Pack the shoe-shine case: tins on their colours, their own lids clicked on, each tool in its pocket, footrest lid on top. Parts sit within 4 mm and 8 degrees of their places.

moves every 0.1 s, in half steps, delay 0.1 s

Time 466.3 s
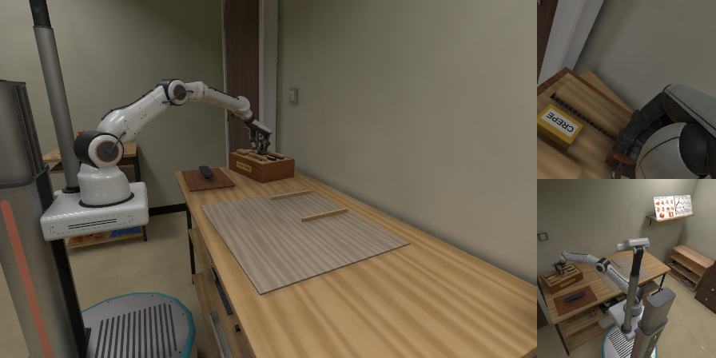C517 R486577645501600503580498560008t520551676i532581678m508581677r485561580l469559572e402498537

R498528494
R499526496
R499516496
R498510497
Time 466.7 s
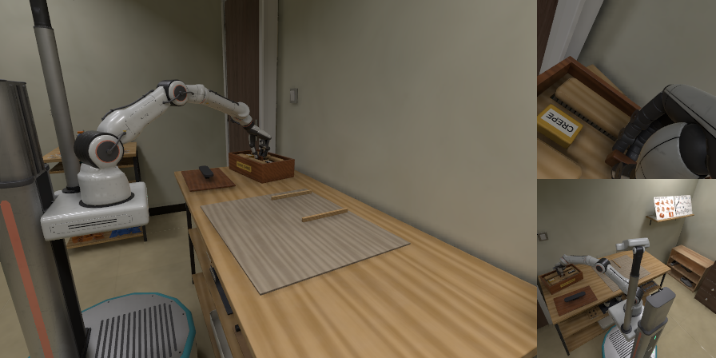C517 R486584645501600503580498560008t520551676i532581678m508581677r485561580l469559572e402499537

R498504497
R499502498
hold
hold
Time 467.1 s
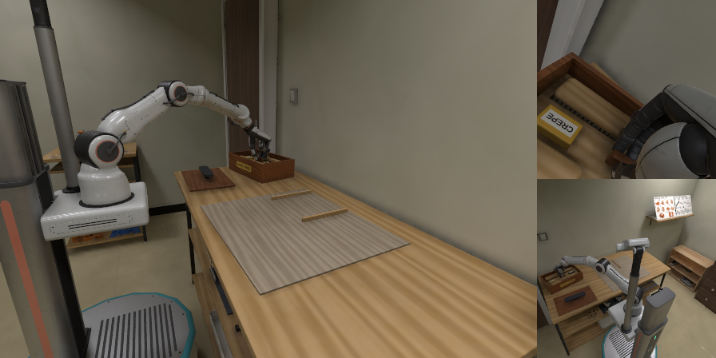C517 R486586645501600503580498560008t520551676i532581678m508581677r485561580l469559572e402499538

R499494496
hold
R499496496t502521493i499489496m500490495
R499496498t500507498i500496499m500496499
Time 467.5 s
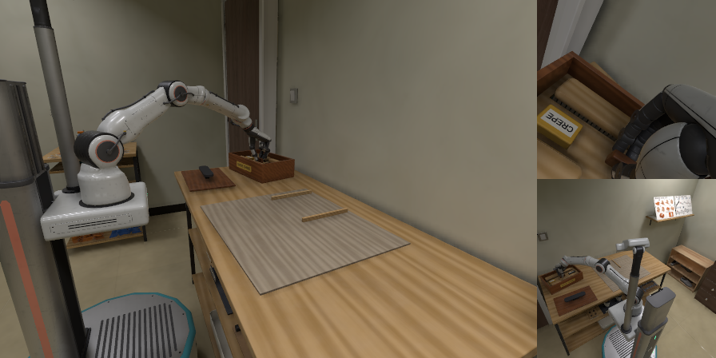C517 R486587645501600503580498560008t520551676i533581678m509581677r485561580l469559572e402499537

Rt500499500i500501500m500501500
Rt500499500i499501500
Rt500499500i499502500m500502500
Rt500499500i500502500m500502500
Rt500494500i500506500m500506500r500499502l500499502
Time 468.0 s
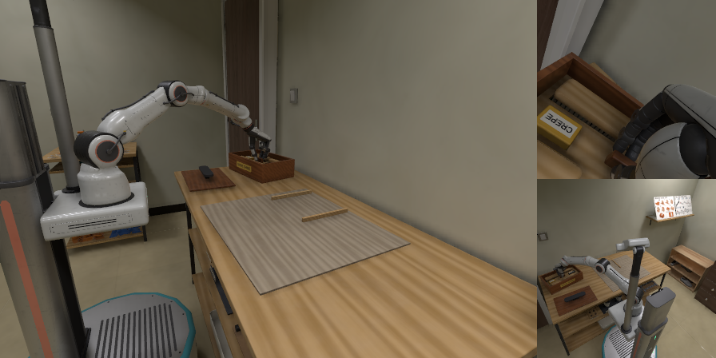C517 R486586645501600503580497560013t520549677i532583678m509583678r485561580l469559572e402499538

Rt501494500i501505500r501496504
Rt501496500r500498508l501497507
Rr500499506l501499504
Rr500500504l501498507
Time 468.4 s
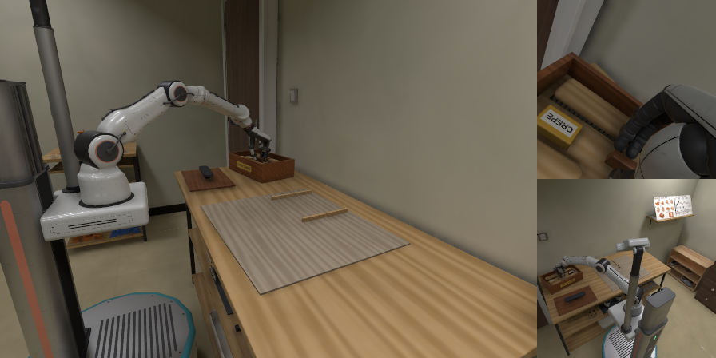C517 R486586645501600503580498560024t521543677i533588678m509588677r486557586l469557577e402499538

Ri500501500r500500503l501499506
Rt501501500m500501501r500500503l501498504
Rr500500503l501500502
Rr500500503l500500501
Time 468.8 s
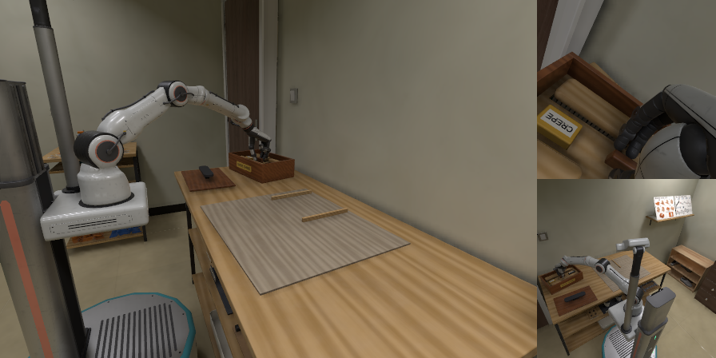C517 R486586645501600503580498560024t521544677i533589678m509589678r486557591l470555584e403499538

Rr500500503
Rm501501500
hold
R499500498
Rm500501500
